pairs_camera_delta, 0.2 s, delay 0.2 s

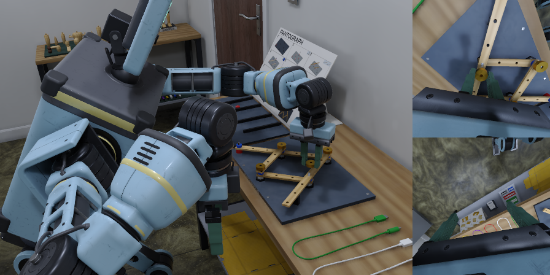R 19 156 784, 8 88 47, 3 -48 88, 110. L 293 68 1218, 8 87 48, -84 -20 50, 26. Base. Camera 744, -8 -87 -48

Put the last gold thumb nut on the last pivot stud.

R: position x=+0 y=+0 z=+0 | L: position x=-1 y=+3 z=-1 rotation rx=-0.1 ry=+0.1 rz=+0.1 grip=-26 | base forward=+0 left=+0 turn_left=+0.0
